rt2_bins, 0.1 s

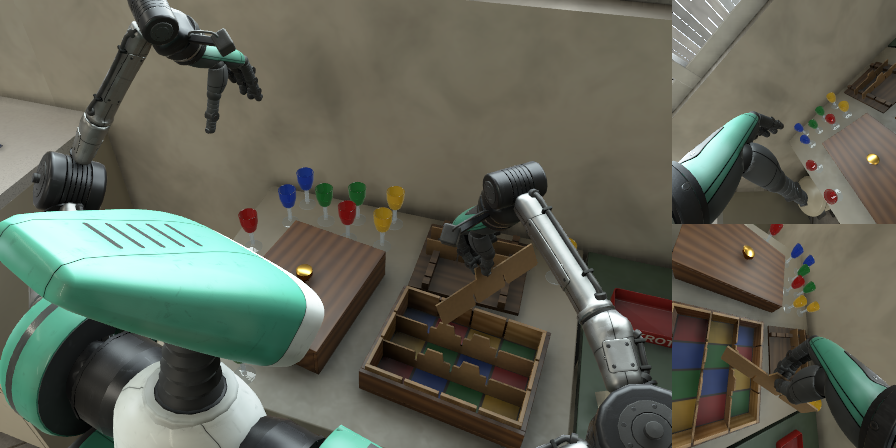R 570 -174 199, 7 -31 -95, 47 85 -25, 0, tips 15 39 124, 23 53 125, 6 52 125, -10 42 56, -22 42 51. L 517 265 395, 0 1 -100, -100 0 0, 96, tips 15 12 123, 21 -106 124, 4 -106 125, -13 -107 122, -28 -104 102. Base. Camera -97 -338 880, 62 41 -66, 53 -85 -4

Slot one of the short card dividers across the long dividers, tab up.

0 118 123 127 122 133 141 255 128 128 128 128 128 128 128 128 128 128 128 128 128 128 128 128 128 128 128 128 128 0 128 128 128 128 128 128 128 128 128 128 128 128 128 128 128 128 128 128
